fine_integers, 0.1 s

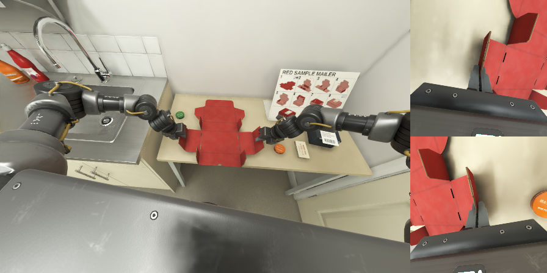R 555 -205 60, 21 33 -92, 12 -94 -31, 2. L 505 206 60, 29 -26 -92, 11 -95 30, 2. Base. Camera 119 12 697, 53 10 -84, 18 -98 0
55468,-20515,6045,-27948,-1173,-3315,205,50540,20579,6049,28141,2273,3930,204,0,0,0

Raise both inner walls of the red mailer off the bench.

55453,-20280,7990,-28628,-1351,-3515,0,50592,20304,8018,28843,2183,4037,0,-9,0,0
